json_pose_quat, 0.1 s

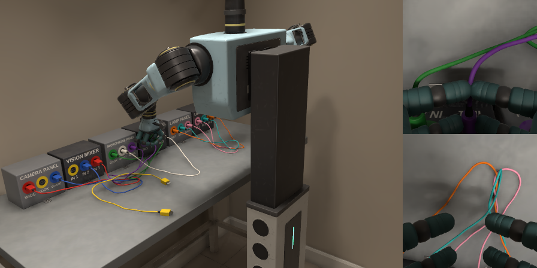R 331 -370 141, 0 0 -100, -25 97 1, 24, tips 19 -20 109, 19 20 109, -19 20 109, -19 -20 109. L 514 -38 54, 3 0 -100, 2 100 0, 0, tips 19 7 106, 19 -6 106, -19 -13 108, -19 12 107. Base. Camera -644 978 641, 62 -71 -33, -77 -64 -4
{"right": {"position": [0.331, -0.370, 0.141], "rotation": [0.001, 0.127, -0.992, -0.003], "gripper": 0.024, "thumb": [0.019, -0.020, 0.109], "index": [0.019, 0.020, 0.109], "middle": [-0.019, 0.020, 0.109], "ring": [-0.019, -0.020, 0.109]}, "left": {"position": [0.514, -0.038, 0.054], "rotation": [0.016, 0.008, 1.000, 0.000], "gripper": 0.000, "thumb": [0.019, 0.007, 0.106], "index": [0.019, -0.006, 0.106], "middle": [-0.019, -0.013, 0.108], "ring": [-0.019, 0.012, 0.107]}, "base": [0.000, 0.000, 0.000]}

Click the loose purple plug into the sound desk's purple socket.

{"right": {"position": [0.330, -0.370, 0.141], "gripper": 0.025}, "left": {"position": [0.514, -0.037, 0.054], "rotation": [0.013, 0.008, 1.000, 0.000], "gripper": 0.027, "thumb": [0.019, 0.023, 0.109], "index": [0.019, -0.023, 0.109], "middle": [-0.019, -0.022, 0.109], "ring": [-0.019, 0.022, 0.109]}}
